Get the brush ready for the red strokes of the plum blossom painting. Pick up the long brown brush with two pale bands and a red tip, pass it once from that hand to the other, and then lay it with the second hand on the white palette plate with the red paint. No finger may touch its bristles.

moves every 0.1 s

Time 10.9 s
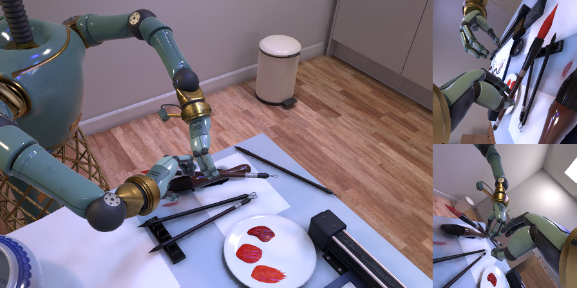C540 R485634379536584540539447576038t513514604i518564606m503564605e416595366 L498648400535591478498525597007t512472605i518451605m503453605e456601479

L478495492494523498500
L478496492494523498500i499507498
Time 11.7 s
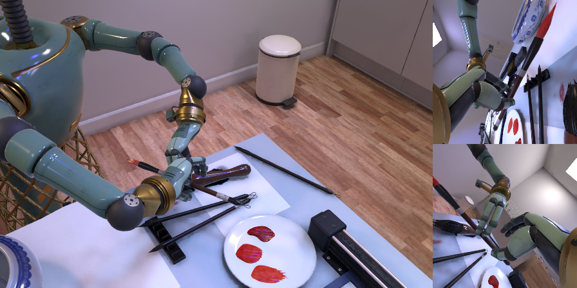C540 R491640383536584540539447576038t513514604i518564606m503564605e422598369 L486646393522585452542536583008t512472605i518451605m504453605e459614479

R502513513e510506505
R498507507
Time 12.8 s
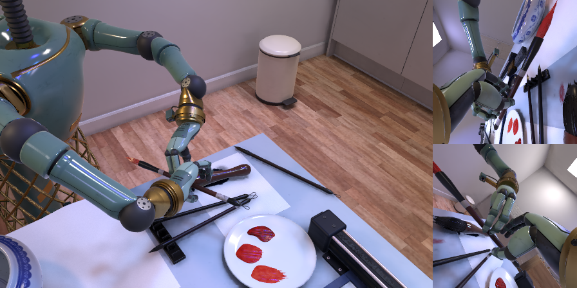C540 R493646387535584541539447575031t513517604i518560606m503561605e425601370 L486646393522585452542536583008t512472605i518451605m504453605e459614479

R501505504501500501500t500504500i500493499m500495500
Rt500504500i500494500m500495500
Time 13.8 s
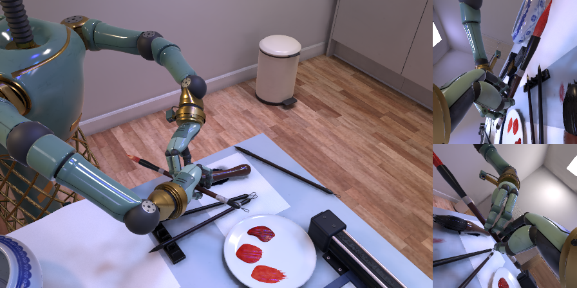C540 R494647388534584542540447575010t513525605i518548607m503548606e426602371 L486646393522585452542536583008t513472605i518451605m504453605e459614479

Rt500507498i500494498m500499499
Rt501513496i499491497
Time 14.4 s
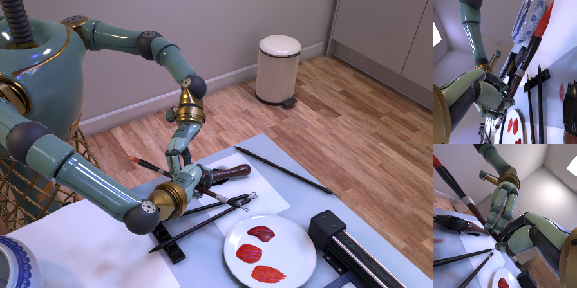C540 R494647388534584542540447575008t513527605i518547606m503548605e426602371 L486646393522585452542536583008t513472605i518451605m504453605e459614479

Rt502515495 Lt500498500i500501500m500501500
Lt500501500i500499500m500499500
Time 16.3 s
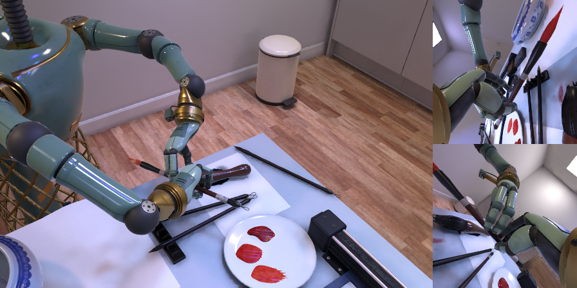C540 R494647388534584542540447575008t513527605i518547606m503548605e426602371 L485646393522585452542536583030t512482604i518439606m504440605e459614480

hold
R498500502 L492491508
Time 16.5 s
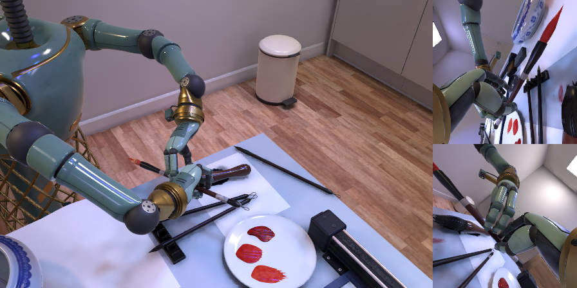C540 R494647388534584542540447575008t513527605i518547606m503548605e426602371 L485646393522585452542536583030t512482604i518439606m504440605e459614480

R498500502500501500500 L485483514
R500500500499506500500 L477477522
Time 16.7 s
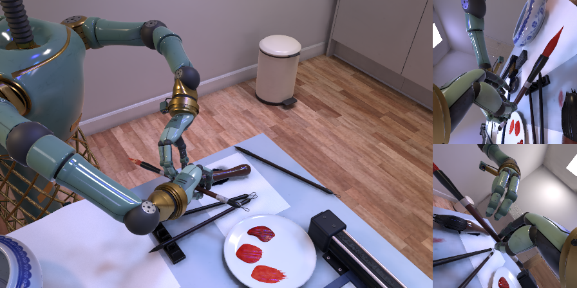C540 R494648388534584541541447574008t513527605i518547606m503548605e426602371 L481641397523585452542536583030t512482604i518439606m504440605e460610485

R504499496499511500500 L470475529
R509498492498517500500 L465478532
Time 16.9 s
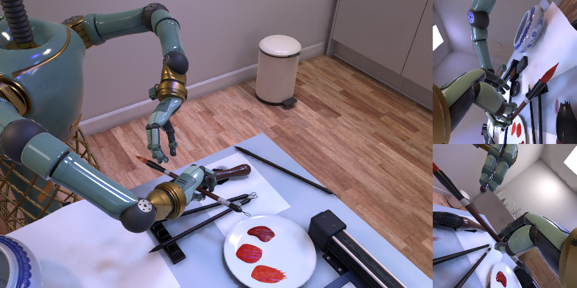C540 R496647386538585537549448570008t512527605i518547606m503548605e424600370 L474636403523585452542536583030t512482604i518439606m504440605e461602493

R513499489498523500500 L464482533
R515499487498526500500 L468487529
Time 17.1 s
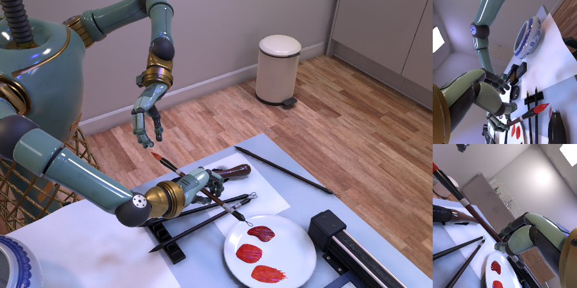C540 R500647383544585528561449560008t513527605i518547606m503548605e422598369 L466632410523584452542536583030t512482604i518439606m504440605e459595501

R516500487497526500500 L473492524
R516501487497526500500 L480495518
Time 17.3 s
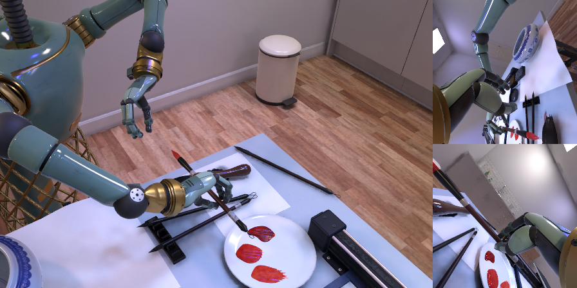C540 R504647379549586517572450548008t513527605i518547606m503548605e420596368 L461631415523584452542536583030t512482604i518439606m504440605e456590506

R515501487498525500500 L486497513
R512501490498519500500 L492498508
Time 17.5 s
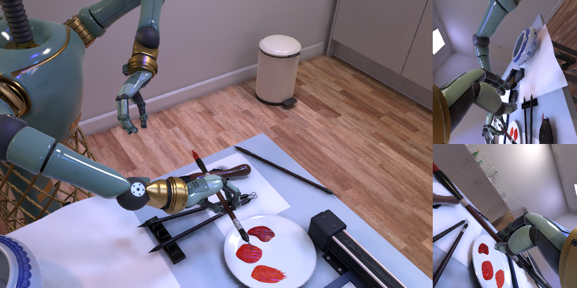C540 R508648376550586507579451535008t513527605i518547606m503548605e419597367 L459630417523585452542536583030t512482604i518439606m504440605e454588509

R508501494498513500500
R506501496499511500500
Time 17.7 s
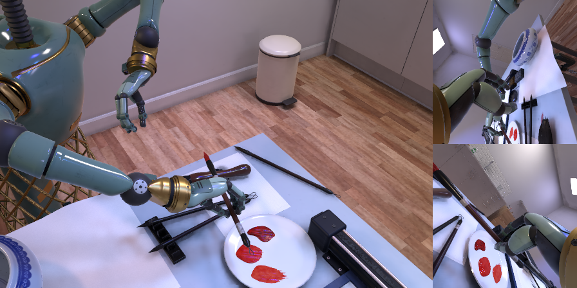C540 R510648375551586502582451529008t513527605i518547606m503548605e419599366 L458630417523585452542536583030t512482604i518439606m504440605e454587510

R506503500500509500500
R506502498499511500500
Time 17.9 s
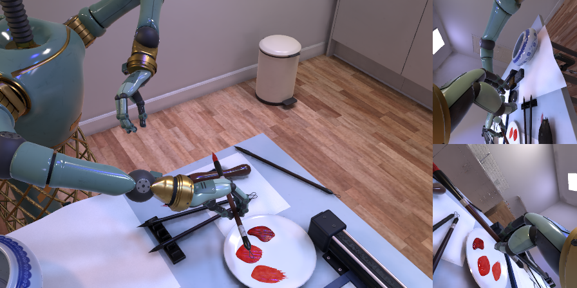C540 R511649374550586498584452523008t513527605i518547606m503548605e418603364 L458630417522585452542536583030t512482604i518439606m504440605e454588509

R509501491498517500500
R513501486498523500500
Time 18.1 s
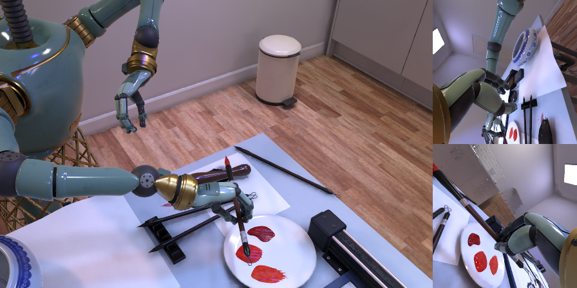C540 R514650371548587489587453511008t512527605i518547606m503548605e418611362 L458630417522585452542536583030t512482604i518439606m504440605e454588509

R516503487498525499500
R517505489497525499500
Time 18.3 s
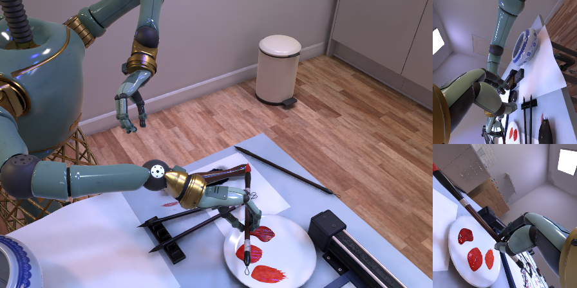C540 R518651367545586478588453494008t512527605i518547606m503548605e422615364 L458630417523585452542536583030t512482604i518439606m504440605e454588510

R519508488498521499500
R520512486498516499500
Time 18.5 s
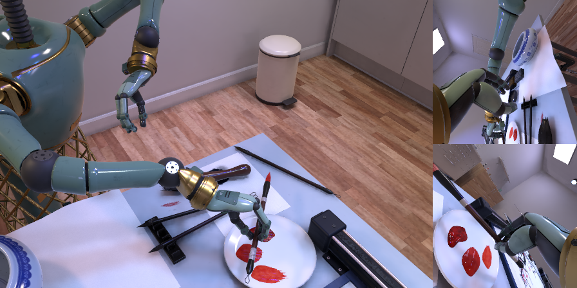C540 R522654363542586471586452482008t512527605i518547606m503548605e428617369 L459630417523585452542536583030t512482604i518439606m504440605e454587510

R516515488499509499500
R511514491499503499500
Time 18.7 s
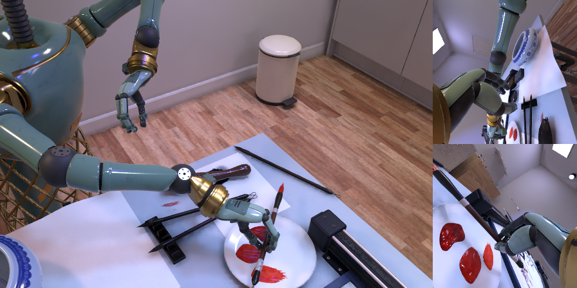C540 R526658360540586468585452478008t512527605i518547606m503548605e432620375 L459630417522585452542536583030t512482604i518439606m504440605e454587509

R505508496
hold
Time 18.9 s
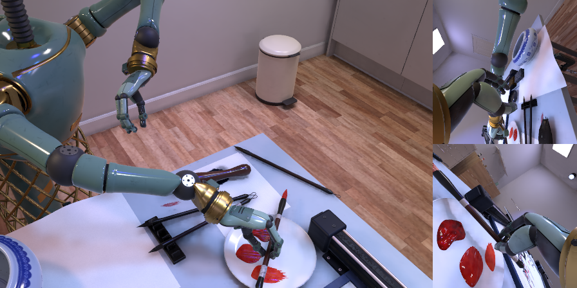C540 R527659359540586468585452478008t512527605i518547606m503548605e434621378 L459630417522585452542536583030t512482604i518439606m504440605e454587509

hold
hold
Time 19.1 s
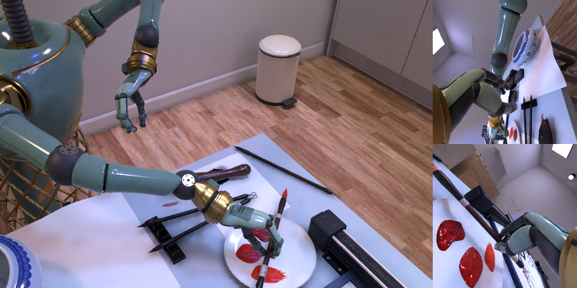C540 R527659359540586467585452478008t512527605i518547606m503548605e434621378 L458630417523585452542536583030t512482604i518439606m504440605e454587509

hold
hold
L500501500
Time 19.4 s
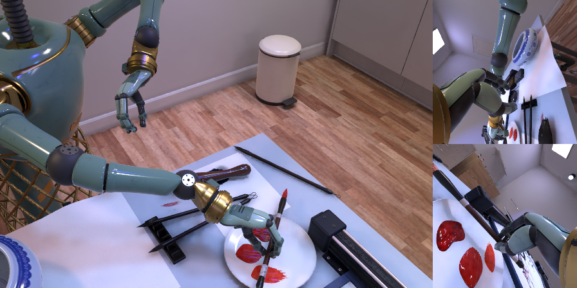C540 R527659359540585467585452478008t512527605i518547606m503548605e434621378 L459630417522585452542536583030t512482604i518439606m504440605e454587509

hold
hold
hold
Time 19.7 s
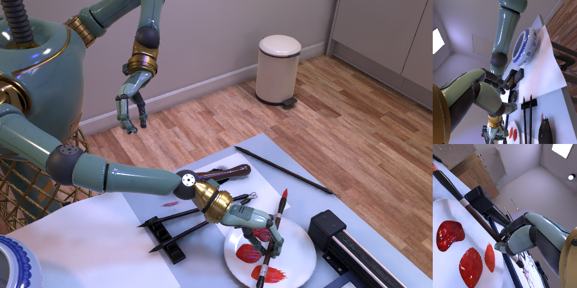C540 R527659359540585468585452478008t512527605i518547606m503548605e434621378 L459630417522585452542536583030t512482604i518439606m504440605e454588509

R497505502504499499500
R497510502507499498500
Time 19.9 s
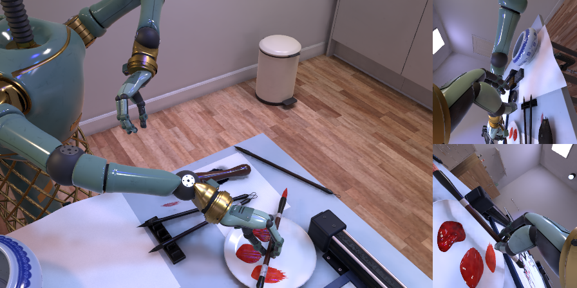C540 R527660360541586470585452477008t512527605i518547606m503548605e434622378 L459630417522585452542536583030t512482604i518439606m504440605e454588509

R497510502506499498500
R497508502504499499500
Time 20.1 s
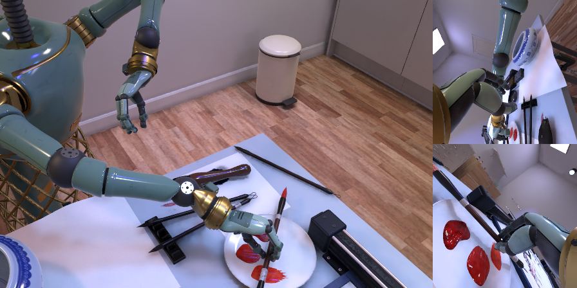C540 R527662360543587475584452476008t512527605i518547606m503548605e434623378 L459630417522585452542536583030t512482604i518439606m504440605e454588509

R497506502
R497504503
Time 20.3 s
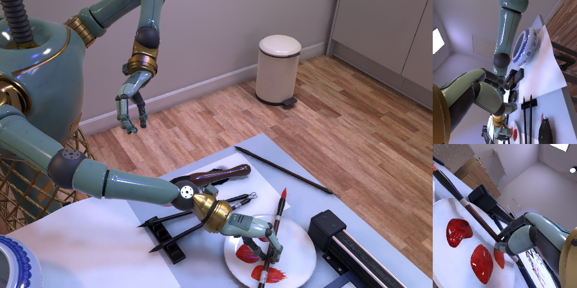C540 R527664360543587476584452475008t512527605i518547606m503548605e434624378 L459630417522585452542536583030t512482604i518439606m504440605e454588509

hold
Ri499488495m501495498
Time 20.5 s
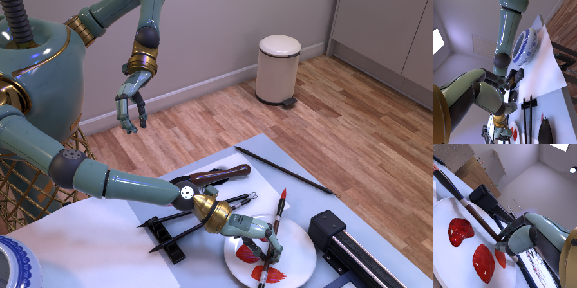C540 R527664360543587476584452475008t512527605i518547606m503548605e434624378 L459630417523585452542536583030t512482604i518439606m504440605e454588509

hold
R497501502
hold
Rt502511497i499491497m500496499
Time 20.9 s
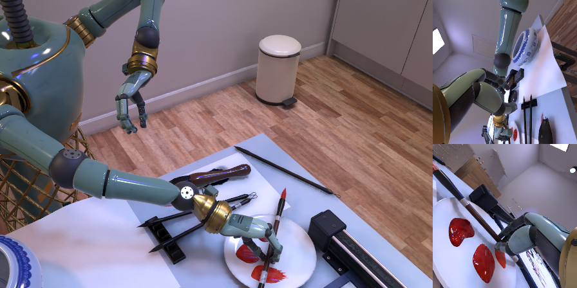C540 R527664360543587476584452475008t512527604i518547606m504548605e435625379 L459630417523585452542536583030t512482604i518439606m504440605e454588509

Rt501504499i500497499m500499499
Rt500499500i500501500m500501500
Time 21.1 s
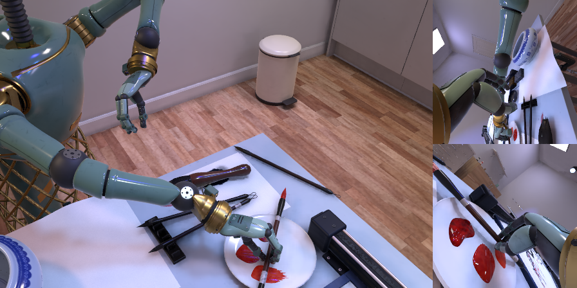C540 R527664360543587476584452475008t512527605i517548606m504548605e435625379 L459630417523585452542536583030t512482604i518439606m504440605e454588509

Rt500498500i500502500m500502500
R497499502t500496500i500503500m500503500
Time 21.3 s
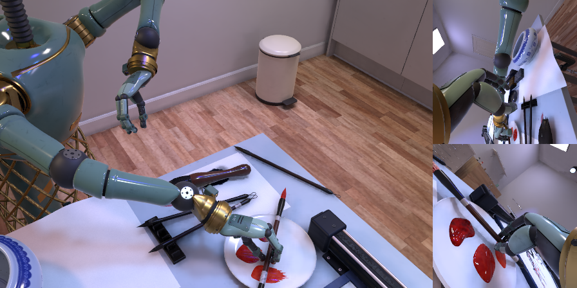C540 R527665360543587476584452475011t512526605i518549606m504550605e435625379 L459630417522585452542536583030t512482604i518439606m504440605e454588509

R496493503t500496500i500504500m500504500
R493485504t500493500i500509499m500507500
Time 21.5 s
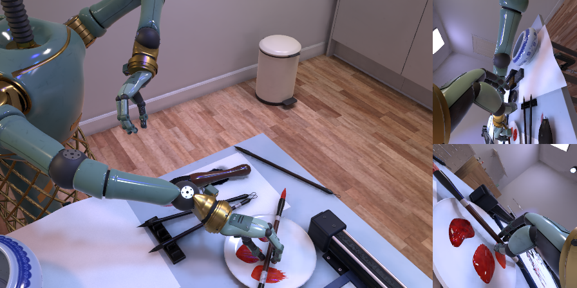C540 R527663360543587476584452475015t512524605i518551606m504552605e434624378 L459630417522585452542536583030t512482604i518439606m504440605e454588509

R489477505t500497500i500507499e491491487
R486471506
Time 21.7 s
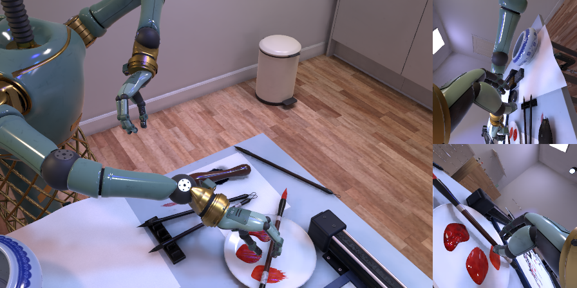C540 R526659361543587476584452475023t512520605i518556606m504556605e432621374 L459630417522585452542536583030t512482604i518439606m504440605e454588509

R482466506
R478462507
